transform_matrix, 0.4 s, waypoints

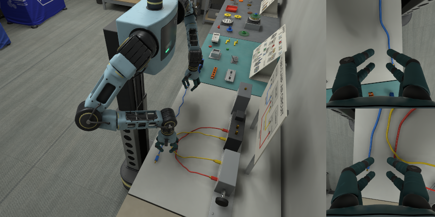R 205 -242 81, -1 4 -100, 97 25 0, 26, tips 19 -21 131, 19 21 131, -19 21 131, -19 -21 131. L 186 247 78, 0 -3 -100, -98 21 -1, 26, tips 18 21 131, 19 -21 131, -19 -21 131, -19 21 131. Base. Camera 383 -790 949, -24 65 -72, 93 36 2
right matrix: -0.255 0.967 -0.008 0.205 0.966 0.255 0.037 -0.242 0.038 0.002 -0.999 0.081; gripper: 0.026; thumb: 0.019 -0.021 0.131; index: 0.019 0.021 0.131; middle: -0.019 0.021 0.131; ring: -0.019 -0.021 0.131
left matrix: -0.206 -0.979 0.000 0.186 -0.978 0.206 -0.032 0.247 0.031 -0.006 -0.999 0.078; gripper: 0.026; thumb: 0.018 0.021 0.131; index: 0.019 -0.021 0.131; middle: -0.019 -0.021 0.131; ring: -0.019 0.021 0.131
base: 0.000 0.000 0.000

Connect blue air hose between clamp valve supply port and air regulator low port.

right matrix: -0.030 1.000 -0.001 0.162 0.999 0.030 0.031 -0.250 0.031 0.000 -1.000 0.066; thumb: 0.019 -0.021 0.132; index: 0.019 0.022 0.132
left matrix: 0.028 -1.000 0.006 0.147 -0.999 -0.028 -0.029 0.312 0.030 -0.005 -1.000 0.065; gripper: 0.025; thumb: 0.018 0.021 0.132
